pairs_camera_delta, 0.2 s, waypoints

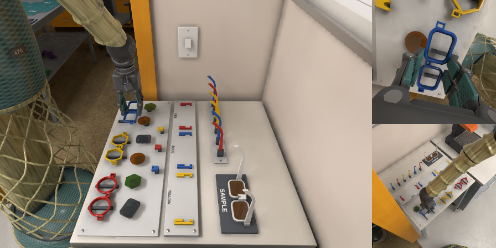R -197 -59 913, 0 77 64, -100 -1 1, 46. Base. Camera 592, 0 -77 -64

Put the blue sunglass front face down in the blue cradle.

position x=+40 y=+18 z=-29 rotation rx=+0.0 ry=+0.0 rz=+0.1 grip=-6 | base forward=+0 left=+0 turn_left=+0.0
